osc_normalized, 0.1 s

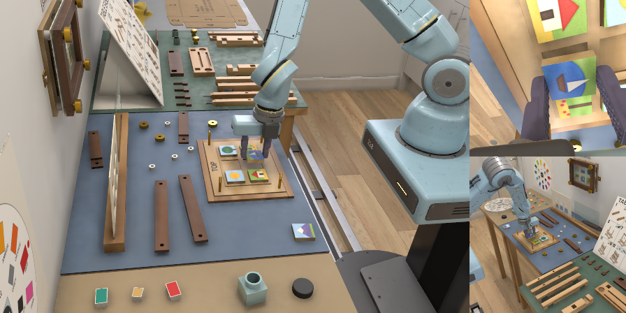R 479 10 43, 4 4 -100, 100 0 4, 39. Base. Camera 715 882 640, -16 -81 -56, -99 15 6

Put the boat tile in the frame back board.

[0.000, 0.000, 0.000, 0.000, 0.000, 0.000, 0.07, 0.000, 0.000, 0.000]
